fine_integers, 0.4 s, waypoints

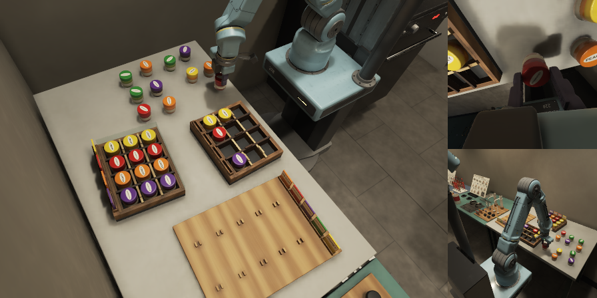R 428 -31 83, 1 1 -100, -13 -99 -1, 41. Base. Camera 914 581 861, -36 -41 -84, -83 55 9
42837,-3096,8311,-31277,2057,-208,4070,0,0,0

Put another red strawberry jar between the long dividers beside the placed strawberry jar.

47179,6324,11985,-29879,9639,-234,3104,-1,-5,-3
